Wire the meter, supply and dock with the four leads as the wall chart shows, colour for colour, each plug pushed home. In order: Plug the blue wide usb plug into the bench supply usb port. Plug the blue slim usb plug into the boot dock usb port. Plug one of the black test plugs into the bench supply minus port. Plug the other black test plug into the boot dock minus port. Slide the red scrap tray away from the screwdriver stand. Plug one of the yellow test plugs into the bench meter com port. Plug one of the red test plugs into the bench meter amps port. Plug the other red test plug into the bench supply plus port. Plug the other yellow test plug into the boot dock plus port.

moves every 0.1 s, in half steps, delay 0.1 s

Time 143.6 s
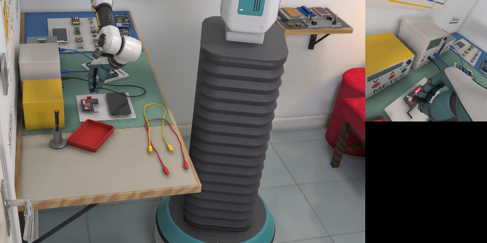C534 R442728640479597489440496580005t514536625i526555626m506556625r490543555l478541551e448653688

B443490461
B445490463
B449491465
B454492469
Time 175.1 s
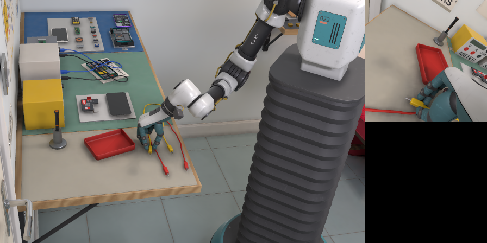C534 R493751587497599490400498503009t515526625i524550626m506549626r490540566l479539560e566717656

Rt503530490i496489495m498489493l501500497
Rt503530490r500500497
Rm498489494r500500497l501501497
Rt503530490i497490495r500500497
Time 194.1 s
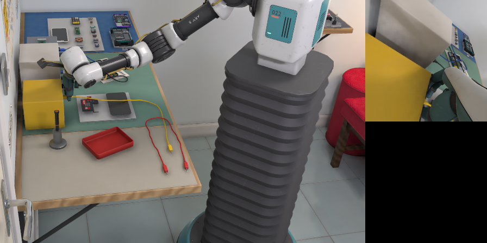C534 R419741641495600499482500598023t515528624i524566625m506566625r490540564l479540557e497695657

R511474502500488506500l500500502
R523462498502474512500
R536456489507458514500
R558462473509444512500l500499501
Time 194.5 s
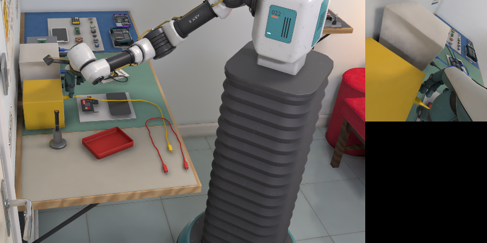C534 R421737641489599500471497596024t515527624i524566625m506567626r490540566l478540559e498695665

R579472454509438507500
R601484443507436502500
R613488436506438500500l501500500
R617490437503442497500
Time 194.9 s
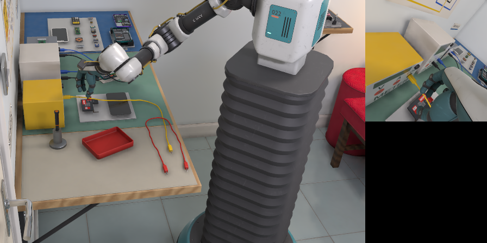C534 R438732632484599500434490574024t515527624i524566625m506567626r490540566l478539560e504696680

R620490438499448496500
R620490438495452493500
R619490436494456494500
R607490438494460494500
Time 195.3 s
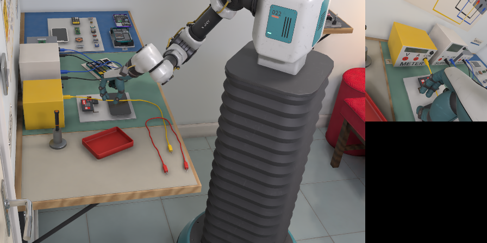C534 R461730620488599494412492547024t515527624i524566625m506567626r490540566l479539559e519707682

R585494448495468498500
R557496463497480499500
R527498482
hold
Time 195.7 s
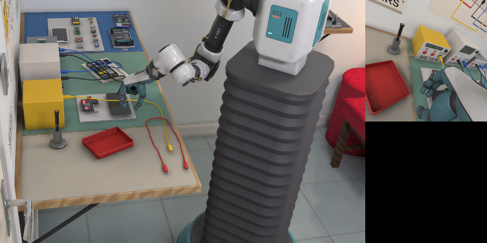C534 R477729611491599489405495530024t515527624i524566625m506567626r490540566l479539559e540718672

R500500500500498500500
hold
hold
hold
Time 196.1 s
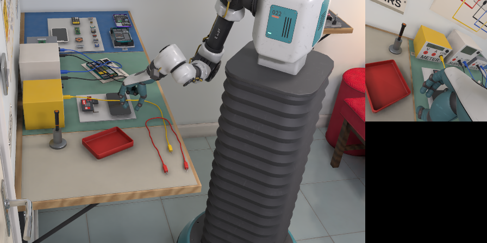C534 R477729611491599489404495528024t515527624i524566625m506567626r490540566l479539559e541718672

hold
R502498495
hold
hold
hold
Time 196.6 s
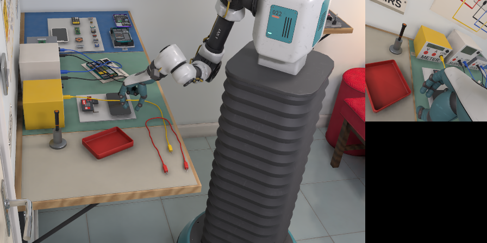C534 R477729611491599489404495529024t515527624i524566625m506567626r490540566l479539559e541719671

B500500504
B499502515
B499505531
B498507546
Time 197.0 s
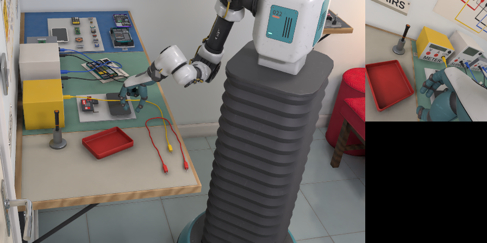C534 R478729607492599489404495526024t515527624i524566625m506567626r490540566l479539559e541719670

B497508559
B497510568
B497511572
B497510571
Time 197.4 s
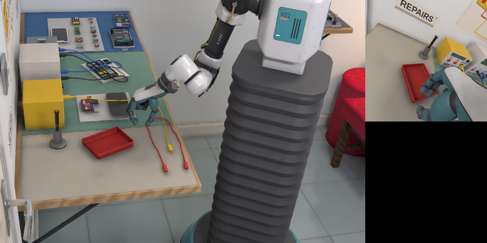C534 R489729586494599488401495508024t515527624i524566625m506567626r490540566l479539559e540719659

B496509567
B497508557
B498507545
B499504530
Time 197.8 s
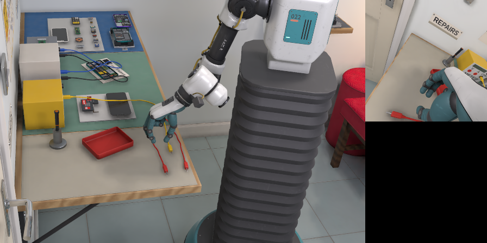C534 R503729565496599487401495490024t515527624i524566625m506567626r490540566l479539559e540719647

B499502514
hold
hold
hold
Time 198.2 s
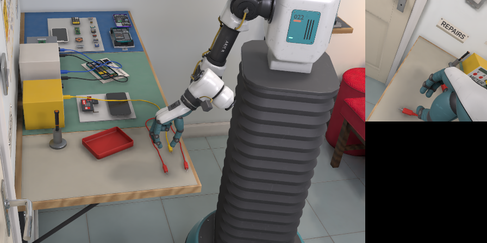C534 R507729561497599487401495486024t515527624i524566625m506567626r490540566l479539559e540718643

hold
hold
R505522502504500499500
R504548505505502496500
